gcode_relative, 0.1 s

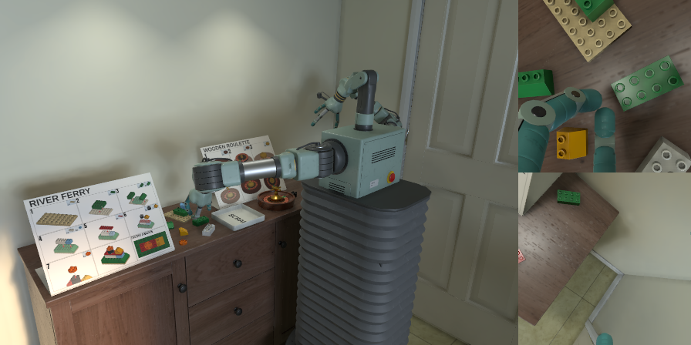R 528 -376 343, 57 10 -82, 18 -98 0, 142, tips 0 -82 147, 71 41 147, -71 41 147. L 521 415 58, 49 4 -87, 9 -100 0, 54, tips 0 83 147, 10 -5 147, -9 -5 147. Base. Camera -763 1183 728, 71 -63 -32, -66 -75 1

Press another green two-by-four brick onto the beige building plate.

T2 G91 G1 X0.4 Y-0.1 Z-8.4 A0.0 B0.0 C0.0 S54.2
